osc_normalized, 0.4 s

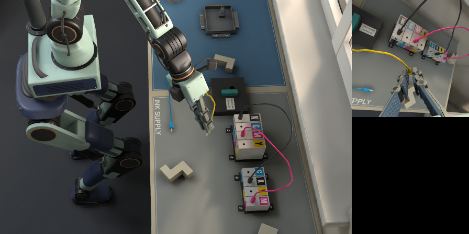R 392 -361 139, 31 -35 -89, 43 -78 45, 11. Base. Camera 196 -1036 1275, 9 53 -84, 99 -16 0

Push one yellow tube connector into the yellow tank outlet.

[0.242, -0.167, 0.119, 0.487, -0.335, -0.437, 1.00, 0.000, 0.000, 0.000]
